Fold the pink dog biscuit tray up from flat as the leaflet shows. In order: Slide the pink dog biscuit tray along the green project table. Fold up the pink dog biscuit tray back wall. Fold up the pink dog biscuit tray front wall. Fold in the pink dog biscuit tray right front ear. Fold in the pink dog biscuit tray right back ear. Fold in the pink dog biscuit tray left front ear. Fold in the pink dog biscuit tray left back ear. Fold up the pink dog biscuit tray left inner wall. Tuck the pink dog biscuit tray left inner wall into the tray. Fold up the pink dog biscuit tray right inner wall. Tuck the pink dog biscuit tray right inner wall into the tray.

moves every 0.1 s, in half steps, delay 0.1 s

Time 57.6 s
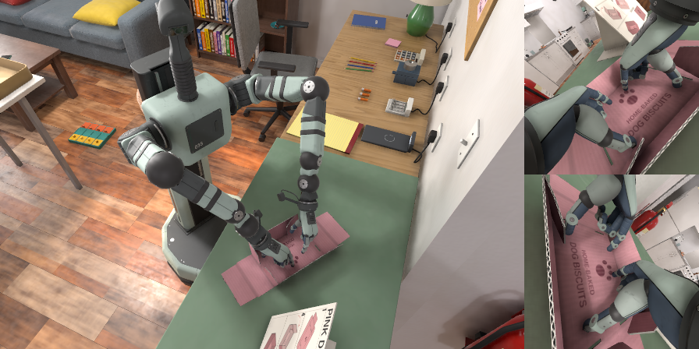C550 R512758378501600499594498466061t513488602i513586605m505537562r492534555e440659389 L531752393468594487462500592048t514502604i513420605m505463562r491466555e541665480

L537424494
Ri502489502 L558442497
Rt499506501 L584468499
L598490497
L600500496
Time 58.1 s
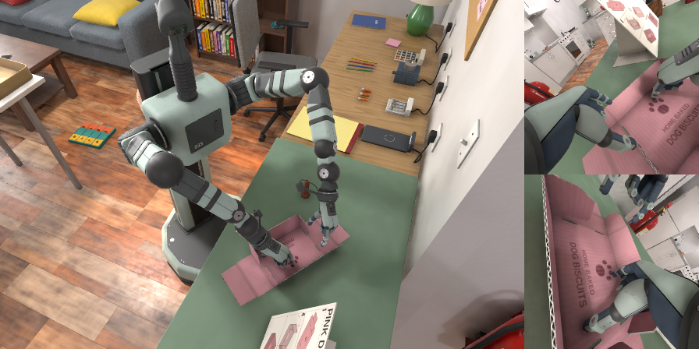C550 R512758378501600499594498466061t513488602i513586604m505537562r492534555e440659389 L548739393468594487461500592049t512503604i513420605m505463562r491466555e542662484

L585518498
Ri501488503 L559536502
L520548517
L483548533
L451532545
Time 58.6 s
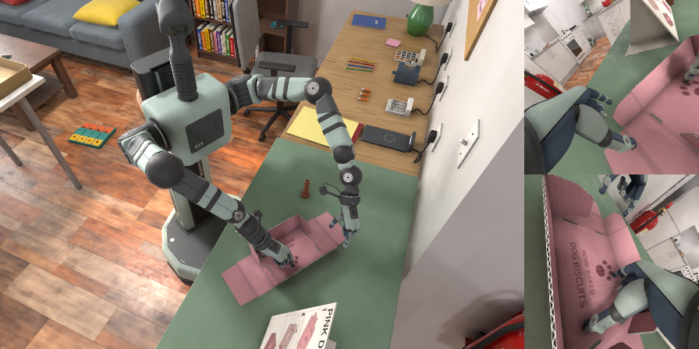C550 R512758378502600499594498466061t513488602i513586605m505537562r492534555e440659389 L559748396468594487462500592049t512503604i513419605m505463562r491466555e545669484

L432516543e509480538
L419512520e500486516
L417518492
L427522468
L445524452
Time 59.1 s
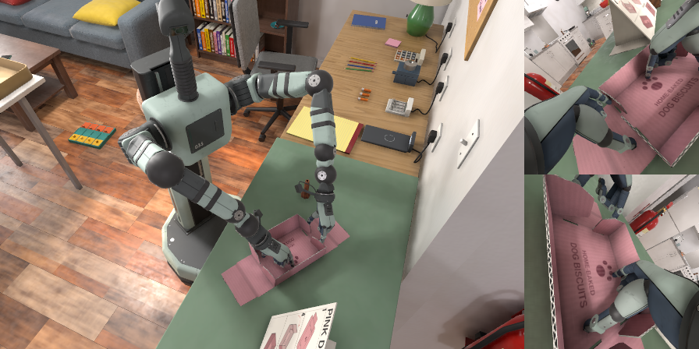C550 R512758378501600499594498466061t512488602i512586605m505537562r492534555e440659389 L540753399469594487461500592049t512503604i512419605m505463562r491466555e544666485

L470518450
L489512459t501499500
Ri502489502 L499506477
L501502492
Li501499499
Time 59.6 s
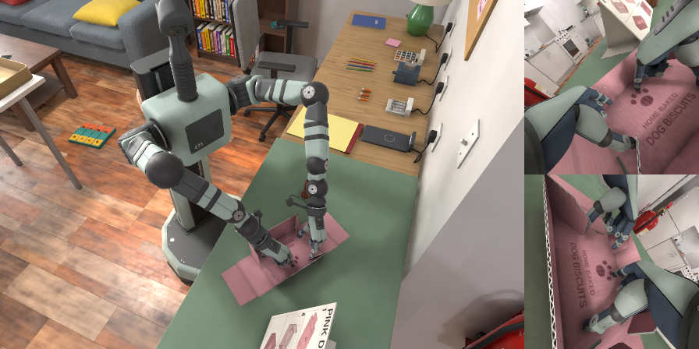C550 R512758378502600499594498466061t512488602i513586605m505537562r492534555e440659389 L536756390468594487461500592047t513502604i512420605m505463562r491466555e541669477

L502498499
L500494506i500499500
L496484514
L497458524t500501500
L501436528
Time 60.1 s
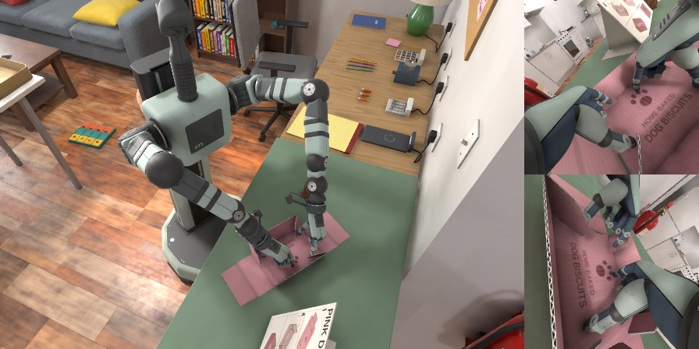C550 R512758378502600499594498466061t513488602i513586604m505537562r492534555e440659389 L535751393469594487461500592048t513502604i513419605m505463562r491466555e542665481

L503434521
L503446513
L501468504
hold
Ri503488503
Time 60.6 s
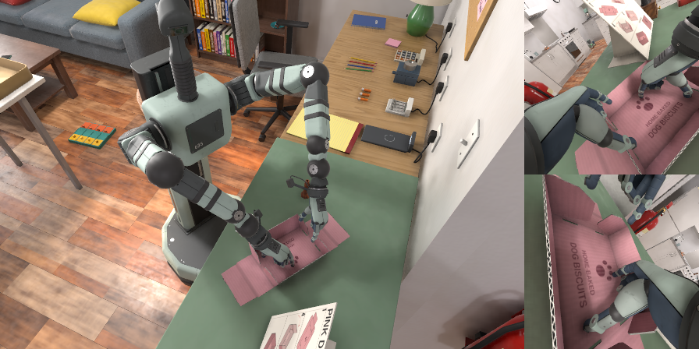C550 R512758378502600499594498466061t512488602i513586604m505537562r492534555e440659389 L536739397468594487461500592049t513503604i513419605m505463562r491466555e541658486

hold
hold
hold
hold
Lt500501500i501498500m500500507
Ri502489502 Lt500504500i504495500m499493524
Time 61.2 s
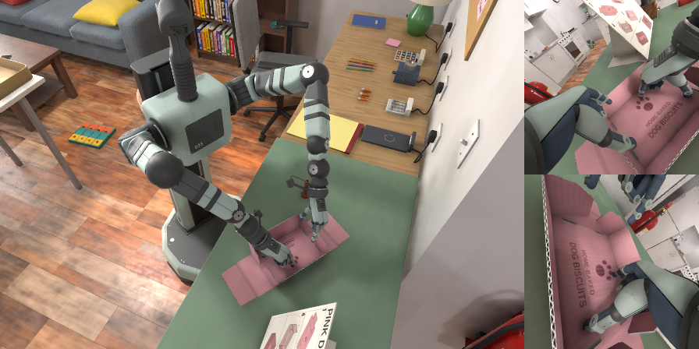C550 R512758378502600499594498466061t513488602i513586605m505537562r492534555e440659389 L536740397468594487461500592049t513503604i513419605m505463563r491466555e541658486

Lt500507500i505493500m499471539
Lt500507499i506494499m500452534
Lm501460519
Li502499500m501474504
Lm501487500
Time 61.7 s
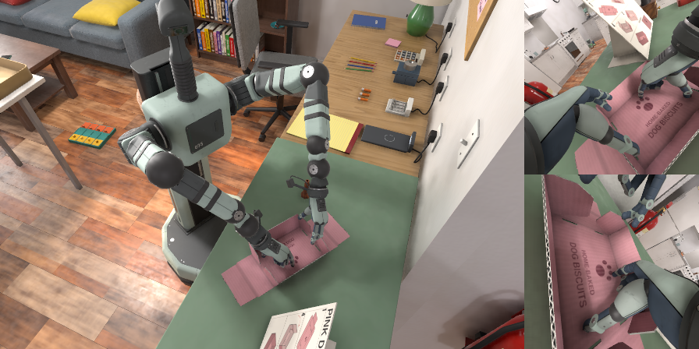C550 R512758378502600499594498466061t513488602i513586604m505537562r492534555e440659389 L536740397468594487461500592081t513510603i519411604m505420606r491466555e541658486

Ri501488503
L503500500499500498500t500493501i500506501m500503499
L511498504493506492500t500490501i500509501m500509499
L521496509488514489500t500487501i500511501m500511500
L529496512483518486500t500488500i500510500m500511500
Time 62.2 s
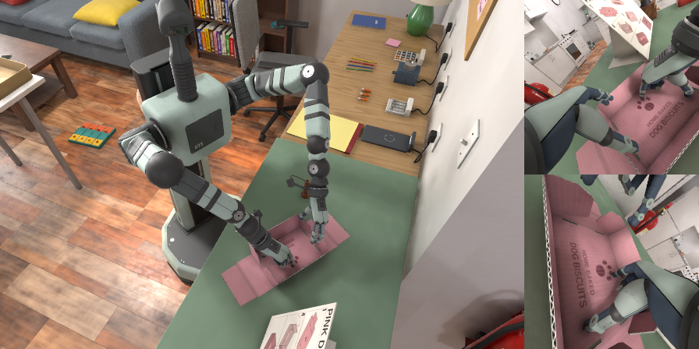C550 R512758378502600499594498466061t513488602i513586605m505537562r492534555e440659389 L537739397471595485465504593072t513503604i520418605m505418605r491466555e542658489

L530496514480520483500t500488500i500510500m500511500
L530496514479520481500t500494500i500510500m500505500
L533496514479520481500t500495500i500504500m500505500e523522536
L533496514482522482500i500499500m500501500e522524534
L531496515482522482500t500491500i500502500m500504500r500500499
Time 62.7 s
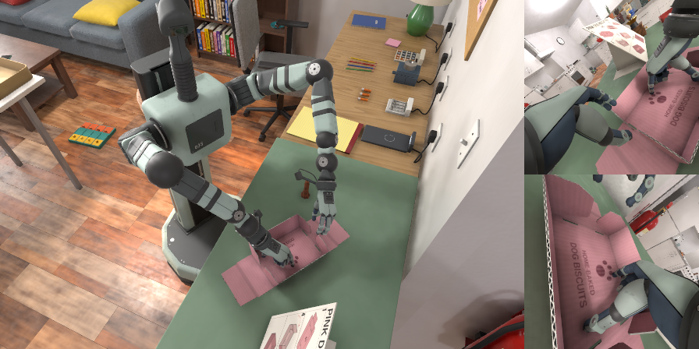C550 R512758378502600499594498466061t512488602i513586605m505537562r492534555e440659389 L546738401483594471485526595048t513491604i519431606m505430605r491466555e547662498

Rt500506500 L530496514479520481500t500499500i500502500m500501500r501500500
L532496512479520481500t500496500m500503500
L533498514480522483500t500503500m500501500r500500501
L531502515481522487500
Rt501506502 L535510520479524494500
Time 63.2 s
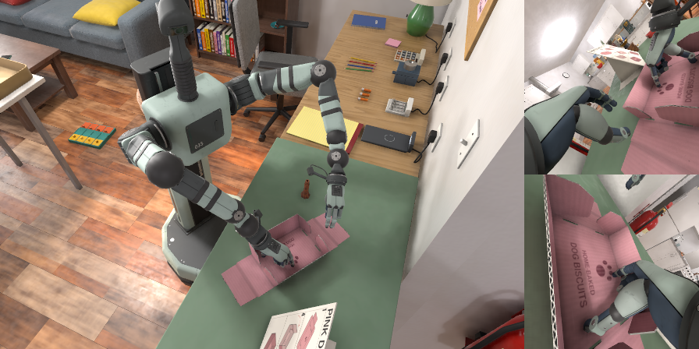C550 R512758378502600499594498466061t512488601i513586605m505537562r492534555e440659389 L555736404491590457510544589042t513487604i519432606m505432605r492466555e551669505

Rt501507502 L537518524479526500500
Ri502489502 L538524528480526504500
Rt501508502 L538528528481526506500
Rt501508502 L536536527482524507500
Rt501508502 L531546524487520506500
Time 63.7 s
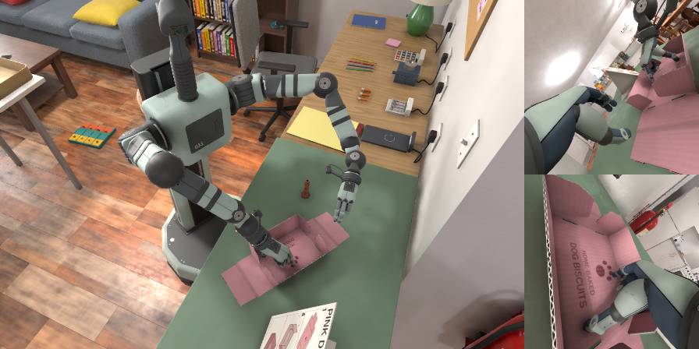C550 R512758378502600499594498466061t513488602i513586604m505537562r492534555e440659389 L564742411478580444529560575044t513489604i519432606m505432605r492466556e555687506

L519546516493510504500
Rt501509502 L508536506
L501520502
L499508498500500500500
hold
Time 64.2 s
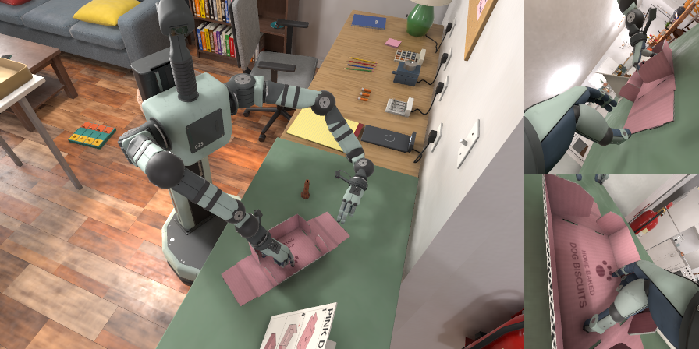C550 R512758378501600499594498466061t513488602i513586604m505537562r492534555e440659389 L568750414473577442532564570044t513489604i519432606m505432605r492466556e554698504

Rt501508502
Ri503489503
hold
L500498497
Rt501508501
Rt501507501i502489502
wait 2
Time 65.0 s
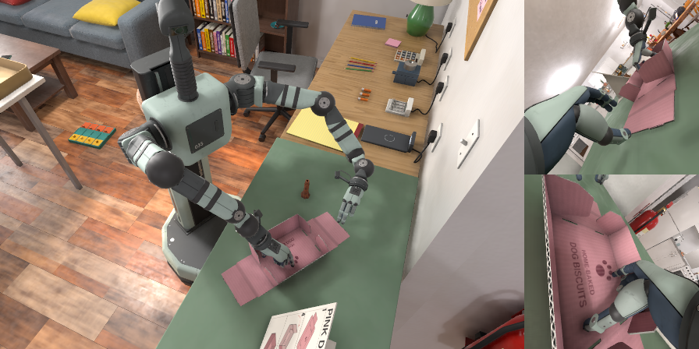C550 R512758378501600499594498466060t513489602i513586604m505537562r492534555e440659389 L568750414473577442532564570044t513489604i519432606m505432605r492466556e554698504

hold
hold
Rt502506501
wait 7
Ri501488503
Rt502505501
hold
hold
hold
hold
Ri501489502
hold
hold
hold
hold
hold
Ri502489502
hold
hold
hold
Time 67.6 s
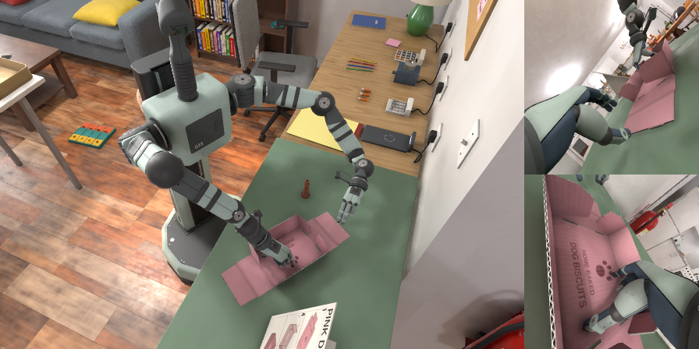C550 R512758378502600499594498466061t513488602i513586604m505537562r492534555e440659389 L568750414473577442532564570044t513489604i519432606m505432605r492466556e554698504

hold
hold
hold
hold
hold
Rt503505501
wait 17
L499506498
L497510497
L496514498
L497514500
L499512498
L499510498
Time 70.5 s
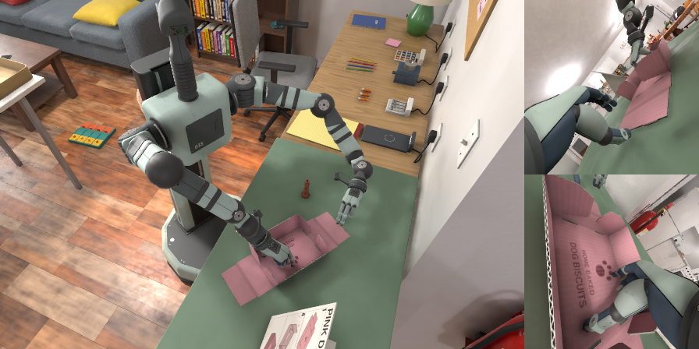C550 R512758378502600499594498466061t513488602i513586604m505537562r492534555e440659389 L567753414473577442532564570044t513489604i519432606m505432605r492466556e554701504

hold
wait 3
Ri501489503
L500504500
hold
Ri501489502 Lt500502501
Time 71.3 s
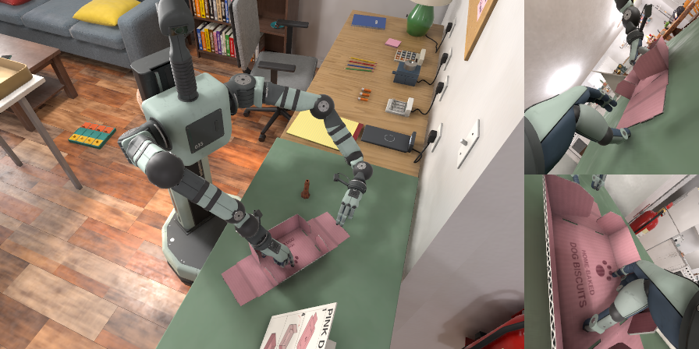C550 R512758378502600499594498466060t513488602i513586605m505537562r492534555e440659389 L567754414473577442532564569042t513487604i519432606m505432605r492466556e554701503

Lt500503501
hold
R493528504 L495502497t500504500
R493530504 L488504492
R493532504 L482506489t500505500
L478506484
L478504484500500500500
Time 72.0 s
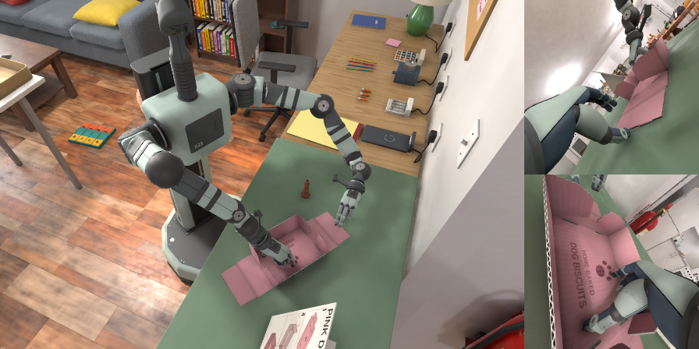C550 R513758378502600499594498466061t513488602i513585605m505537562r492534555e440659389 L565754413473577442532564570043t512488605i519432606m505432605r492466556e554700503

L485502489t501505500
L491502492
Lt504502500
Lt505500500
Lt505499500
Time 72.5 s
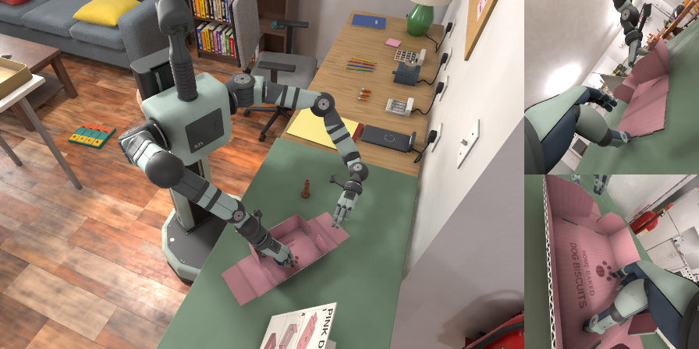C550 R513758378502600499594498466061t513488602i512585605m505537562r492534555e440659389 L563753412474577442533564570047t510492604i519432606m505432605r492466556e554698502

Ri502489502 Lt506498500
Rt504506501
L492506494t506497501
R490532503 L488506492t507497501
Lt507496501
L489506494t508494501
hold
Lt509493500
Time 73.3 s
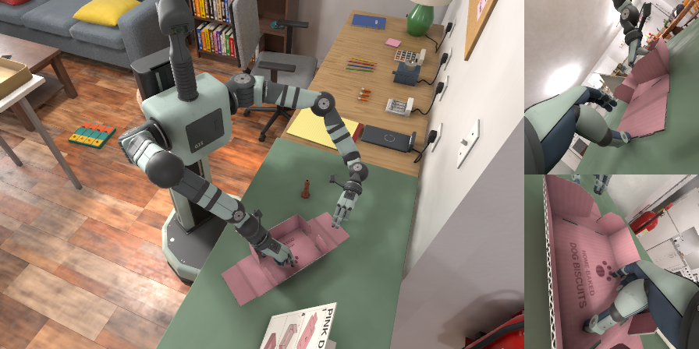C550 R513758378502600499594498466061t513488602i513585604m505537562r492534555e440659389 L563753412474577442533564570048t510493605i519432606m505432605r492466556e554697502

Lt510492500
Rt504507501i503489502 Lt510491500
Lt511491500
L488502492t511490500
Ri502489503 L488494492t511490499
Rt503507502 L485482492t512489499
L482472489t513488499
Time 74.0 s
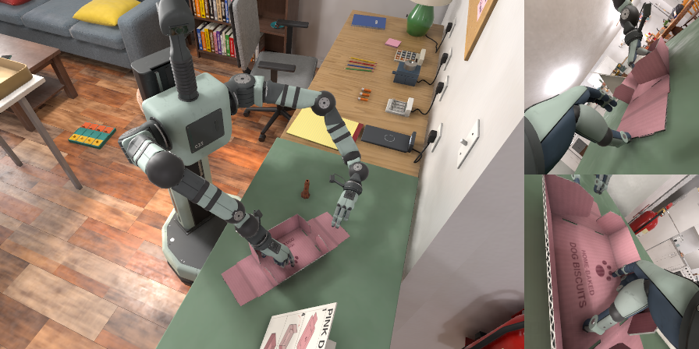C550 R513758378502600499594498466061t513488602i513585605m505537562r492534555e440659388 L563752411474577442533563570049t510494604i519432606m505432605r492466556e554696503

Rt503508502 L477468486t513486499
L469466482t514484499
L463472479t514483499
L459480474t515482498
Rt504508502 L463492476t514483498
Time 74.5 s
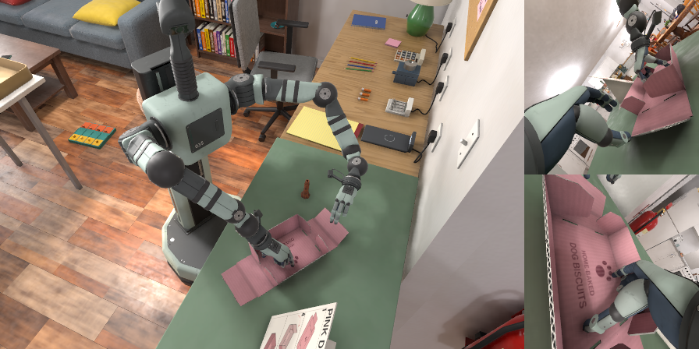C550 R513758378502600499594498466060t513488602i513585605m505537562r492534555e440659389 L558742408474577442533564570038t516483604i519432606m505432605r492466556e554687503

Lt508493499
L496500495t504500500
Lt502504501
Lt500507501
Lt498508502
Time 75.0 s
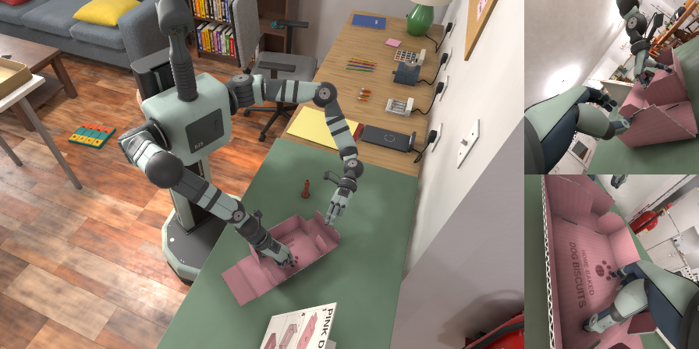C550 R512758378502600499594498466060t513488602i513585605m505537562r492534555e440659389 L556742407473577442532564570035t524479603i519432606m505432605r492466556e554687503

Lt496508501
Rt503507501 L500500497t495508501
Ri501489502 Lt493506500
Lt492504500
Rt503506501i501489502 Lt492502500
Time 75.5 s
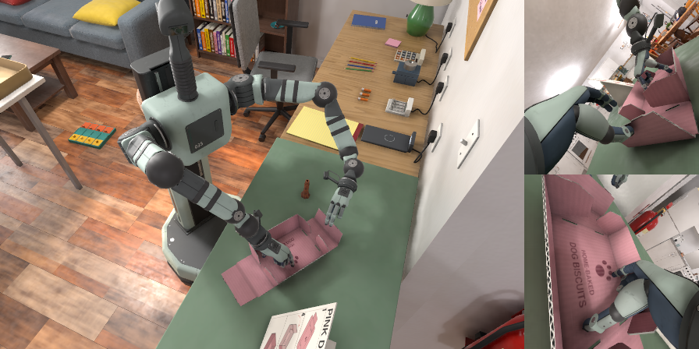C550 R512758378502600499594498466060t513488602i513586605m505537562r492534555e440659389 L556742407473577442532564569046t516490605i519432606m505432605r492466556e554687503

Lt494500500
hold
hold
Ri501489502 Lt500498500
hold
Lt501497500
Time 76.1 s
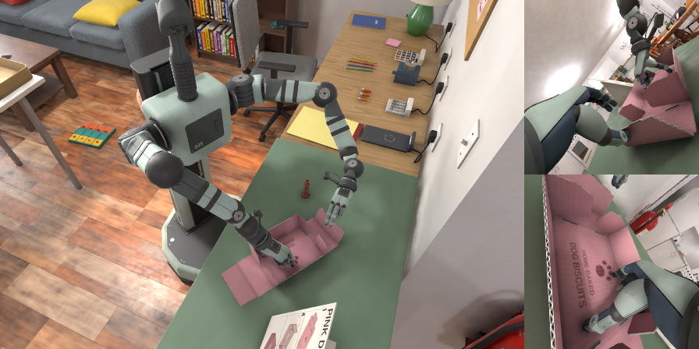C550 R513758378502600499594498466061t513488602i513586605m505537562r492534555e440659389 L556742407473577442532564569046t510491604i519432606m505432605r492466556e554687503

hold
Lt502497500
Lt502498500
Rt503506501 Lt502498500
Lt502499500
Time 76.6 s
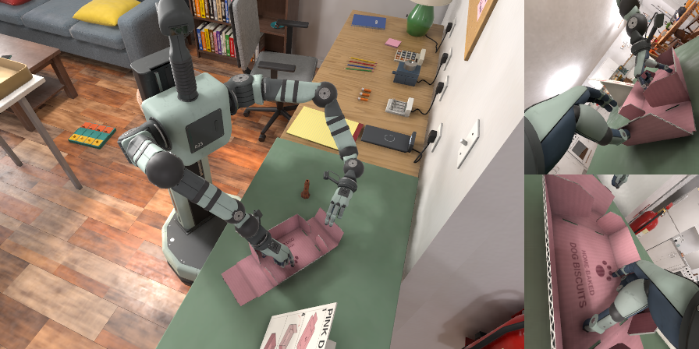C550 R513758378502600499594498466061t513488602i513586605m505537562r492534555e440659389 L556742407473577442532564569044t511489604i519432606m505432605r492466556e554687503

Lt502499500
Lt502499500
hold
Lt502499500
hold
hold
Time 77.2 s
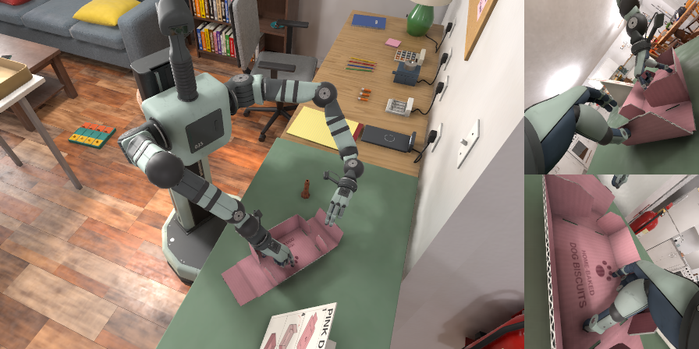C550 R513758378502600499594498466061t513488602i513586605m505537562r492534555e440659389 L556742407473577442532564569043t513488604i519432606m505432605r492466556e554687503

Lt501500500
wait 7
L519494510
L537492521
L545514527
L539544524t499500500
L525558513
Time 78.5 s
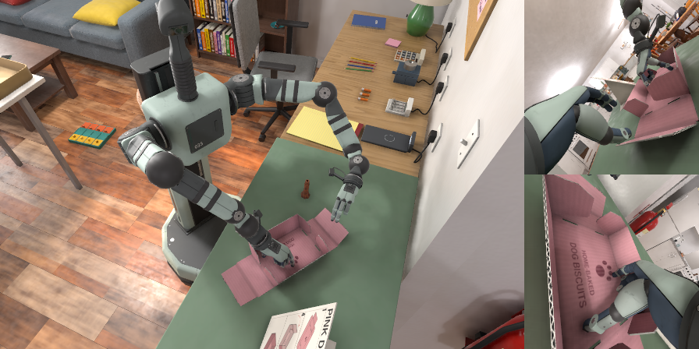C550 R513758378502600499594498466061t513488602i513586605m505537562r492534555e440659389 L563744411473577442532564569044t514489604i519432606m505432605r492466556e555692504

L507556502
L488536489
L473514481
L469498479
L474488483
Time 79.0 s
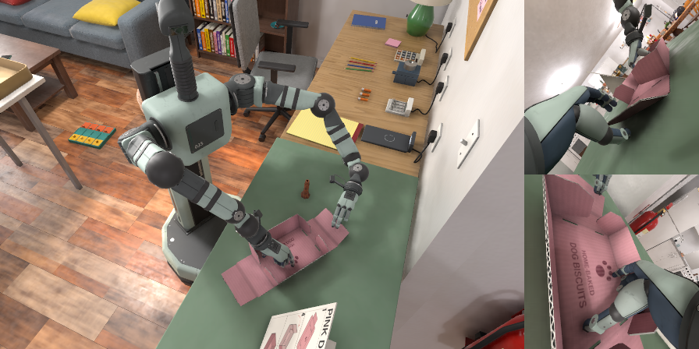C550 R513758378502600499594498466061t513488602i513586605m505537562r492534555e440659389 L561753410473577442532564569044t513489604i519432606m505432605r492466556e554697501

L483476486504500499500e504470505
L484466487507500496500
L480454483510500494500
L472448477513500494500
L462446472513500494500
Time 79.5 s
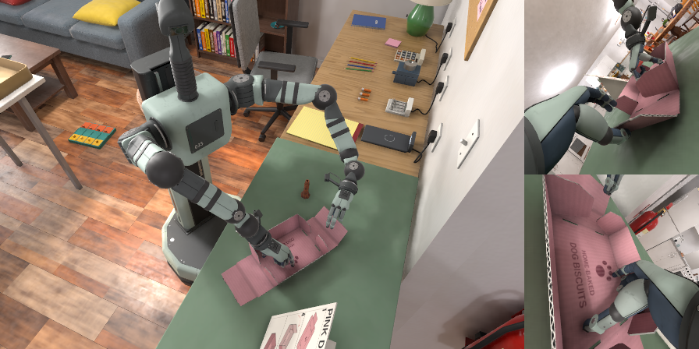C550 R513758378502600499594498466061t513488602i513586605m505537562r492534555e440659389 L556744407475581446534559573044t512489605i519432606m505432605r492466556e554684501

L453450467513500494500
L446460462513500494500
L442468460513500494500
L439480457513500494500
L439492457512500495500t501499500
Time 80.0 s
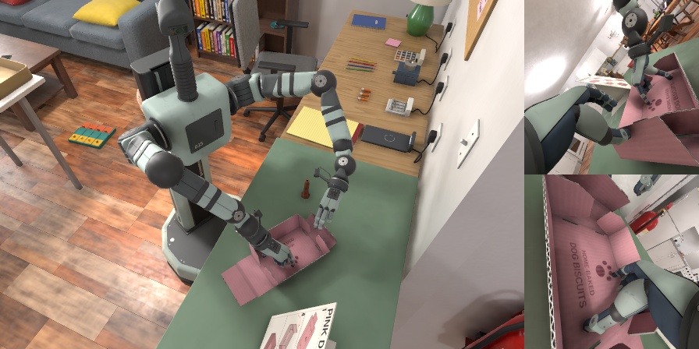C550 R513758378502600499594498466061t513488602i513586605m505537562r492534555e440659389 L541733396481588457537547580045t512490604i519432606m505432605r492466556e549669494

L445502460510500497500
L455508470506500498500
Ri502489502 L474508483
Lt501499500
hold
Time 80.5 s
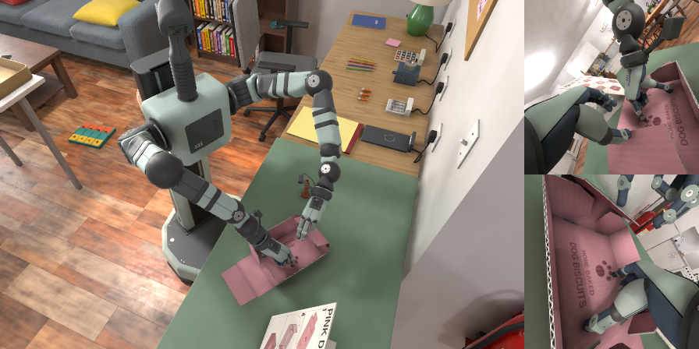C550 R512758378502600499594498466061t513488602i513586604m505537562r492534555e440659389 L532734390483591462538542582044t512489604i519432606m505432605r492466556e545666487

Lt501499500
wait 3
L502502499
hold
hold
L530482516503500500500
L556462534504500499500
Rt503507501 L553460537503500497500
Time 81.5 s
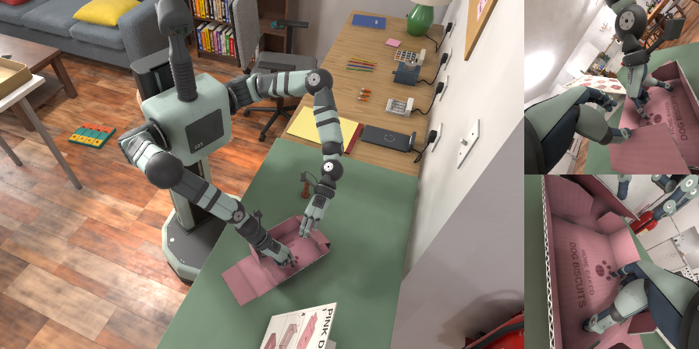C550 R512758378502600499594498466061t514488602i513586604m505537562r492534555e440659389 L538730394483591463538541583044t513488604i519432606m505432605r492466556e546664491

R491528505i501489502 L529474531504502499500t499500500
R491504505 L497492534506510498500
R493472504503500503500i501488503 L470508542507518496500t499501500e501488523
R494438502503502503500t501502501 L448518547506522495500
R497418503503506500500t497497501i499504500 L434520552505524496500
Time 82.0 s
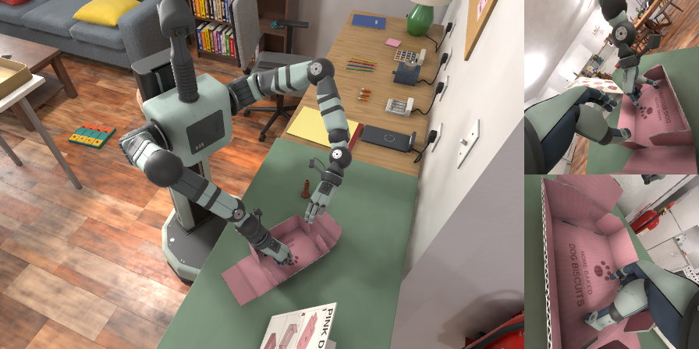C550 R512752378499600501594501466049t516494603i514576607m505537562r492534555e438654390 L536729404481593469548536580044t512489604i519432606m505432605r492466556e546659499

R497432500508514501500t497495501i499512498 L431524554505526496500
R500458494515522503500i499512497 L435528551506526495500
R505476490518526503500 L452524536505520496500
R506482489518528503500 L467516523504514499500
R505484490518530503500 L484506512
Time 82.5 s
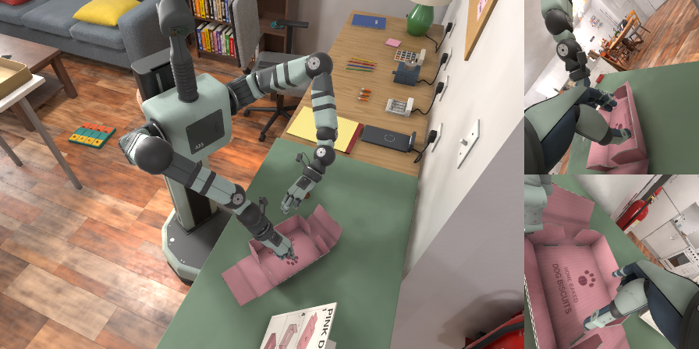C550 R513741377499599514586508449060t513490603i513587604m505537562r492534555e435649392 L522735415479595477564531570044t512489604i519432606m505432605r492466556e545656499

R503482495520530501500
R502482493521528503500 L497500503
R503482492521528503500
R503482492518530503500
R502484493518530503500
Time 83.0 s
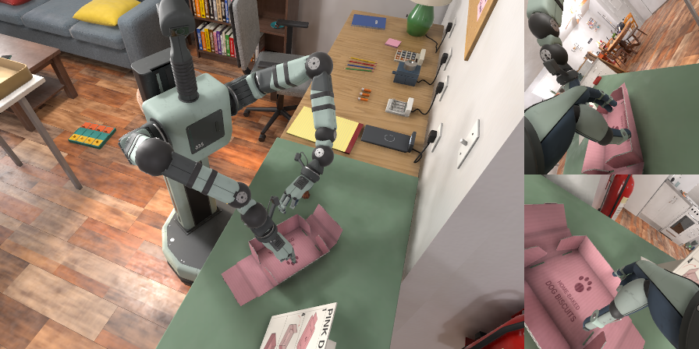C550 R514735375504594533566523428060t513490603i513588604m505537562r492534555e435649392 L521735416479595477564531570044t512489604i519432606m505432605r492466556e545656499

R502486496515522503500
R500490497510514502500
R499494498
R499498498502502499500
hold
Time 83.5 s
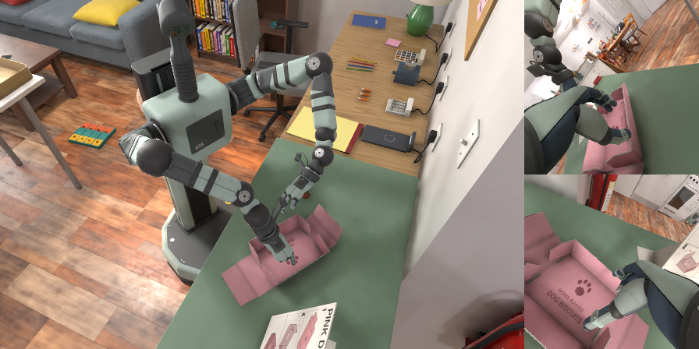C550 R515733375506592539559528424060t513490603i513588604m505537562r492534555e435650392 L521735416479595477564531570044t512489604i519432606m505432605r492466556e545656499

hold
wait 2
R496498501 L497498503
R494498502 L494498502
R494498502
L497498503
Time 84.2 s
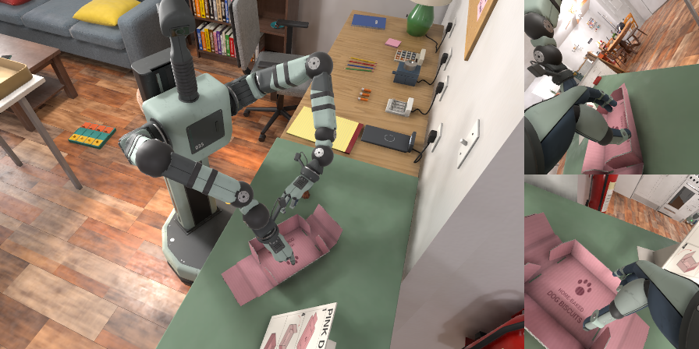C550 R514733375506592539559528424060t513490603i513588604m505537562r492534555e435650391 L520735416479595477564531570044t512489604i519432606m505432605r492466556e544656499

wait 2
Ri500501499
Rt499497499i500505498m500500504r500500501
Rt500490495i502512494m499510520r499501513
Rt499484491i503519489m498539534r498521536
Rt499483488i504518488m498566525r497552539
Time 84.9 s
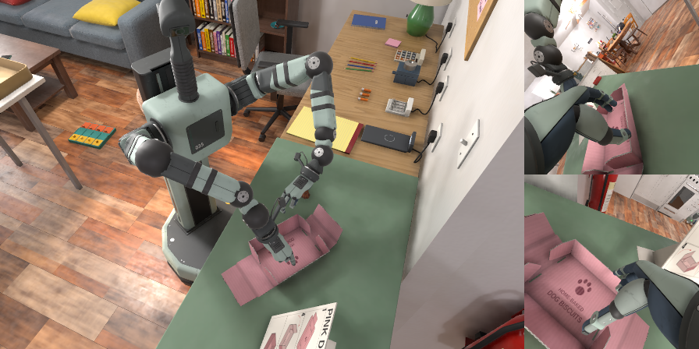C550 R514733375506592539559528424078t513481599i515596601m504546583r491535571e435650391 L520735416479595477564531570044t512489604i519432606m505432605r492466556e544656500

Rt498489490m499564507r499575517
Rt499494494i502507493
Ri501504496
Rt501499499r500509494
R499500498t501499499r500503498 L496502501
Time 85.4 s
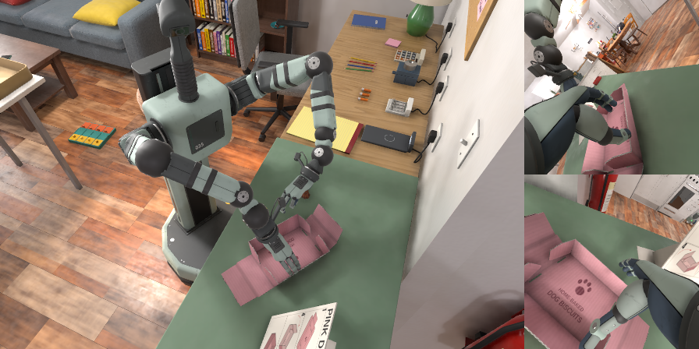C550 R515733375506592539559528424081t512469590i518610590m503610591r490610588e435650391 L520735416479595477564531570044t512489604i519432606m505432605r492466556e544656500

R507510486503500503500 L483518502
R515520474505500503500 L470536502500502500500
R516532473505500503500 L470550502
R511540480504500502500 L473556499
R505538490 L484552500
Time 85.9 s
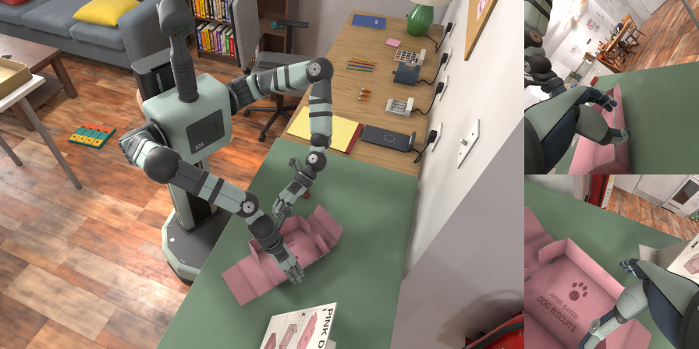C550 R518740369504590543558533426081t512469589i518610590m503610591r490611587e440657390 L515745416478595478565531569044t512489604i519432606m505432605r492466556e545660494

R497530503500500500500 L495542497
R483516526 L508522482
R470506545 L519506467
R468502549495502497500 L521498463
R471504543489504494500 L519498467
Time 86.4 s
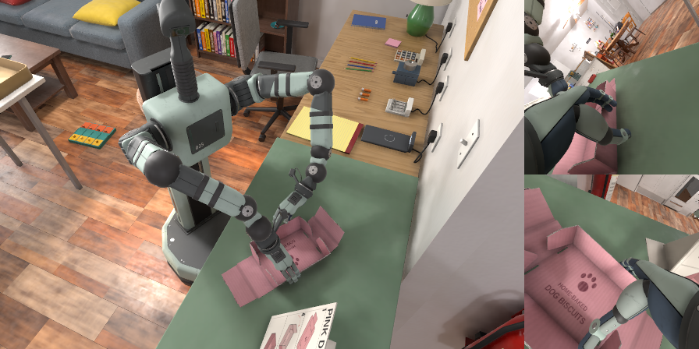C550 R513745376505591541558531425081t512469589i518611590m503610591r490611587e437655389 L518751410479595478565531569044t512489604i519432606m505432605r492466556e546666488

R484512530482506489500i500499500 L511498480
R494516518476508484500e501500502 L506498492
R500518516473508484500m501499501e511506504
R500516513476508484500i501497502e519508507
R502514509481504487500i501496503m501498502 Lm499497501
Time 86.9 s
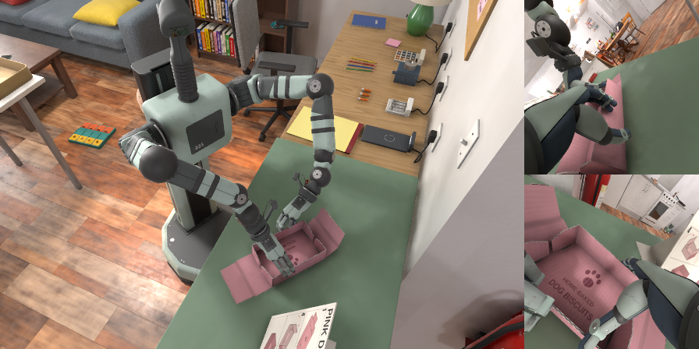C550 R512748380520596520554506416081t512469589i517613587m503612590r489612587e438654390 L519751408478595478565531569043t512489604i519432606m506435605r492466556e546667487

R502512506489502494500i501495504r500499501 L501498502
R501512504m501498502 L505486524m498496501
R501518502497500500500i501495504r500498502 L513472549
R500518503i501495504m501498501 L531458560m499499500
Rt498501501i501494504 L548448559m501501500
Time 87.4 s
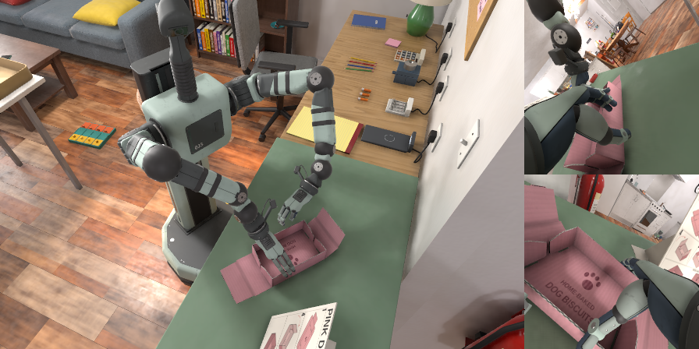C550 R513749380523596516554502416081t515468588i518612588m504611591r489612587e439654391 L523746416479595477565531569045t512489604i519432606m504431606r492466556e547662495

Rt497501501m500497501 L563444551m501501499e505476570
Rt497502501i501493505 L568444542500498500500
Rt496502502 L572454522500490500500
R501516504496500498500 L572470504498482501500
Rt496502502r500498501 L576480487497474503500
